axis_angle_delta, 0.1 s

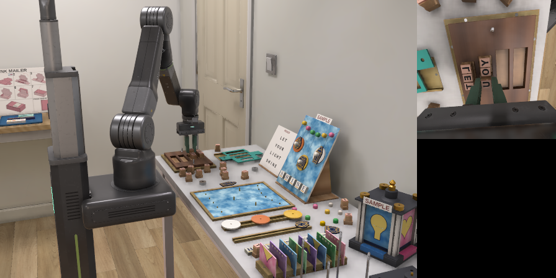R 365 318 51, 0 0 -100, -100 1 0, 19. Base. Camera -217 -1478 653, 33 90 -28, 94 -35 -1

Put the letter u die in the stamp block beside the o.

position: -0.1 -0.1 -0.8; gripper: 0.0
base: 0.0 0.0 0.0
